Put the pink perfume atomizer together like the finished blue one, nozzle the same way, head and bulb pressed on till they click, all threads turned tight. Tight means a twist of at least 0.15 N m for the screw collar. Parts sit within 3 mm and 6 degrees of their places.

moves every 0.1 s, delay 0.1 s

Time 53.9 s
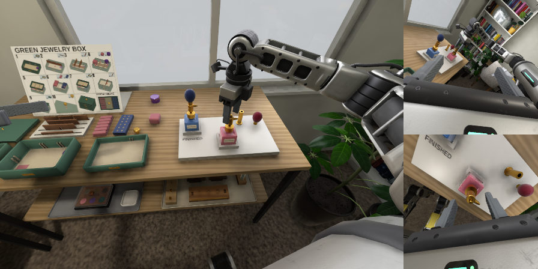C546 R526588349499600500558500582060e587543310 L427543299592507539539458418110e393580220

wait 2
R500497500
R501493500501502500500
R509487502505507500500
R519483504509514500500
R531487507513521502500
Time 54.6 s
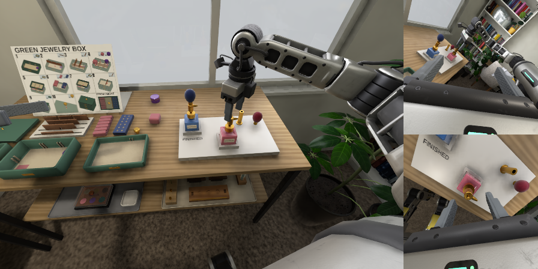C546 R529584349500600505563497577062e588542310 L427543299592507539539458418110e393580220

R541497510517526503500
R545508513518528504500
R543516516519528506500
R538522520519528508500
R533527523519527510500
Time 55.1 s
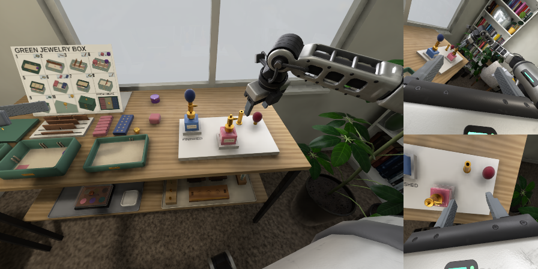C546 R550586356502593536592485535062e606541296 L427543299592507539539458418110e393580220

R525530526518524511500
R517530526517521511500
R509524521513515509500
R504516514507508506500
R501509507503504502500
